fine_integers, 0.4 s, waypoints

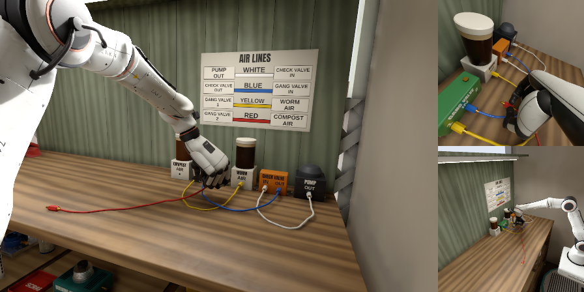R 719 -32 37, 27 22 -94, 1 -97 -22, 0, tips 25 51 155, 26 78 157, 9 65 88, -14 61 79, -31 59 71. Base. Camera 6 -312 329, 93 32 -19, 34 -94 4
71858,-3203,3737,-28893,238,-4070,0,2451,5054,15487,2597,7807,15721,935,6460,8773,-1420,6144,7880,-3149,5946,7146,0,0,0

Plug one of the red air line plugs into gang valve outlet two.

77367,-3449,1973,-28929,144,-3723,0,2754,6910,14539,2903,6108,14723,935,6360,8873,-1446,6194,7835,-3087,5935,7159,3,-1,1
